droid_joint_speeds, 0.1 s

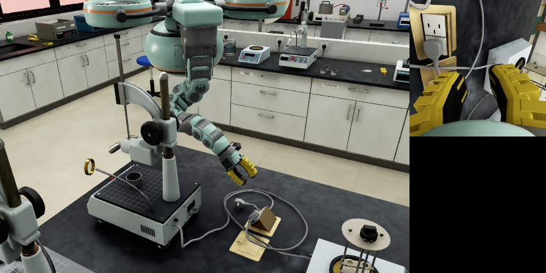R joints 6 -6 29 34 68 -17 58, 540 89 187, 54 52 -66, 29 62 73, 27. Torso joints 724. Camera 1485 -333 879, -86 24 -46, 28 96 -1

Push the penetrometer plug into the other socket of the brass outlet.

[-0.51, 0.09, 0.07, -0.07, 0.04, -0.17, -0.38, 0.72, 0.000]
